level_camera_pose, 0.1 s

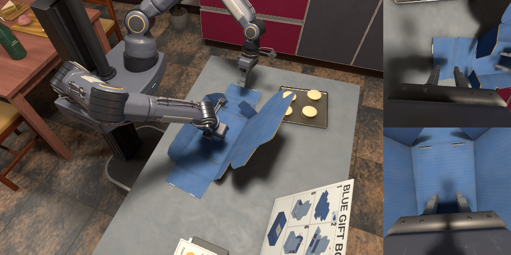R 14 891 636, 17 94 29, 86 0 -51, 45. L 146 834 860, -14 96 -24, -49 -28 -82, 34. Base. Camera 1759, -8 79 60, 100 10 0
R504723409517594529586500449045 L537708465486596476451472418034 B500500500

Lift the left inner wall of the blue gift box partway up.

R503726409517594530586500449045 L539713469483595472451467419034
